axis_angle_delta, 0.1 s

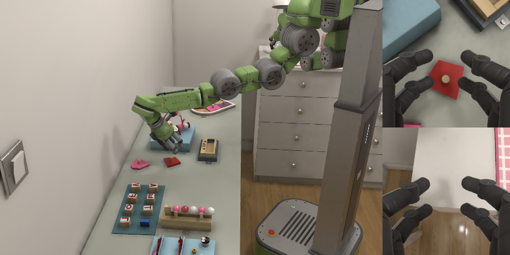R 507 -557 214, 37 -53 -77, -82 -57 0, 35, tips 18 -26 146, 18 26 146, -18 26 147, -18 -26 147. L 426 527 73, -9 -51 -86, -98 18 -1, 31, tips 18 24 146, 18 -23 146, -18 -23 146, -18 23 146. Base. Camera -505 1657 899, 53 -72 -45, -80 -59 -1

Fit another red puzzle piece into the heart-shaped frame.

right position: 0.0 0.0 0.0; gripper: 3.5; thumb: 0.0 0.0 0.0; index: 0.0 0.0 0.0; middle: 0.0 0.0 0.0; ring: 0.0 0.0 0.0
left position: 0.1 -0.1 -2.3; rotation: 0.58 0.82 0.00 0.2; gripper: 2.8; thumb: 0.0 -0.3 0.0; index: 0.0 0.4 0.0; middle: 0.0 0.4 0.0; ring: 0.0 -0.4 0.0
base: 0.0 0.0 0.0
